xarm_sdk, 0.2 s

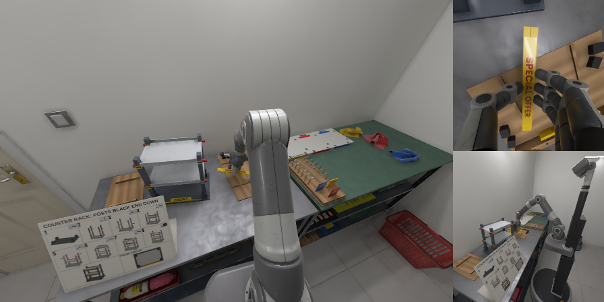R 672 -62 89, 16 9 -98, 94 -33 12, 19, tips 0 -22 176, 30 20 178, 0 20 178, -30 21 178. Base. Camera 23 138 805, 75 -17 -64, -22 -97 0
arm.set_servo_cartesian([671.7, -61.8, 89.2, 172.8, -7.6, 71.7])
arm.set_gripper_position(104)
arm.move_thumb(0.0, -21.7, 175.5)
arm.move_index(30.3, 20.2, 177.7)
arm.move_middle(0.0, 20.2, 178.4)
arm.move_ring(-30.3, 20.9, 177.7)
base.move(0.0, 0.0, 0.0)

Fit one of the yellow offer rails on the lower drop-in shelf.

arm.set_servo_cartesian([679.6, -50.0, 101.5, 165.3, -13.2, 81.0])
arm.set_gripper_position(21)
arm.move_thumb(0.0, -7.0, 169.7)
arm.move_index(30.3, 13.2, 175.6)
arm.move_middle(0.0, 11.2, 175.9)
arm.move_ring(-30.3, 14.2, 175.4)
base.move(0.1, 0.0, 0.0)
